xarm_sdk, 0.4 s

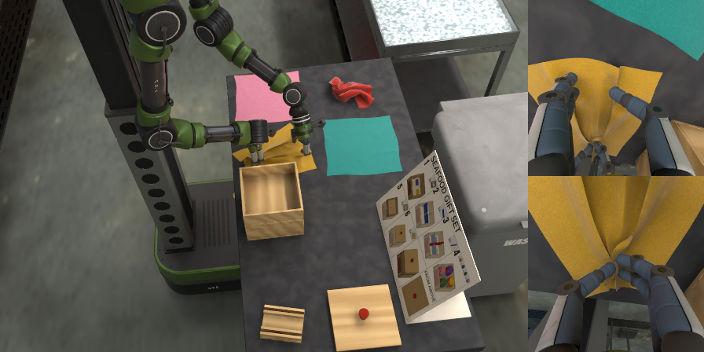R 259 -89 17, 1 -1 -100, 29 -96 1, 0, tips 0 -9 143, 12 9 145, -12 9 145. L 433 -89 31, 0 1 -100, 23 -97 -1, 44, tips 0 -1 141, 12 -62 152, -12 -62 152. Base. Camera 300 -1272 1566, -1 58 -81, 99 -8 -7
right.set_servo_cartesian([259.1, -89.4, 16.5, 179.4, -0.3, 17.1])
right.set_gripper_position(3)
right.move_thumb(0.0, -9.0, 143.5)
right.move_index(11.5, 8.5, 145.2)
right.move_middle(-11.5, 8.6, 145.2)
left.set_servo_cartesian([433.4, -88.6, 30.8, -179.2, -0.2, 13.3])
left.set_gripper_position(299)
left.move_thumb(0.0, -0.8, 140.6)
left.move_index(11.5, -62.4, 151.6)
left.move_middle(-11.5, -62.1, 151.6)
base.move(0.0, 0.0, 0.0)

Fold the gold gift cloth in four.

right.set_servo_cartesian([259.2, -89.3, 16.0, 179.4, -0.3, 17.1])
right.set_gripper_position(0)
right.move_thumb(0.0, -6.2, 142.4)
right.move_index(11.5, 6.2, 144.4)
right.move_middle(-11.5, 5.9, 144.1)
left.set_servo_cartesian([433.8, -88.7, 30.8, -179.2, -0.2, 13.3])
left.set_gripper_position(374)
left.move_thumb(0.0, 7.7, 144.9)
left.move_index(11.5, -65.1, 150.2)
left.move_middle(-11.5, -65.2, 150.2)
base.move(0.0, -0.1, 0.0)
